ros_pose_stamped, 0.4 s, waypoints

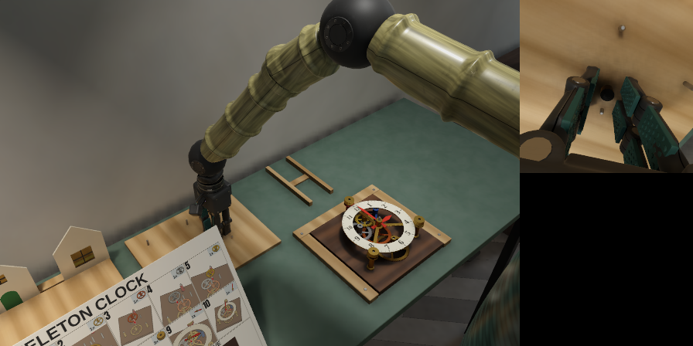R 855 22 31, 0 0 -100, 98 19 0, 28. Base. Camera 79 381 918, 65 -41 -64, -56 -83 -3
pose: {position: {x: 0.8547, y: 0.0224, z: 0.0313}, orientation: {x: 0.636, y: 0.772, z: -0.002, w: 0.001}}
gripper: {position: 0.0282}
base: {forward: 0.0000, left: 0.0000, turn_left: 0.000}

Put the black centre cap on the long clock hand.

pose: {position: {x: 0.8550, y: 0.0228, z: 0.0313}, orientation: {x: 0.635, y: 0.772, z: -0.002, w: 0.001}}
gripper: {position: 0.0002}
base: {forward: 0.0001, left: 0.0000, turn_left: 0.000}
